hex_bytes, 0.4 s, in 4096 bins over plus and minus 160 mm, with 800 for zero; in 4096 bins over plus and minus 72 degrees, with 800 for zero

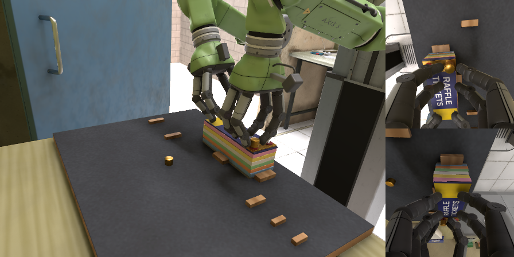R 80 237 577, 28 86 -43, 83 0 56, 24, tips 18 -19 146, 18 21 146, -18 20 147, -18 -20 147. L 119 240 486, 0 100 0, -91 0 -42, 19, tips 18 18 147, 18 -17 147, -18 -17 147, -18 17 146. Base. Camera 1235, 2 43 90, 100 -6 0

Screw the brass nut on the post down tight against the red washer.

800800800800800800C3E8008008008008008008008008008008008008518B2800803802298D94800800800800800800800800800800800800800800800
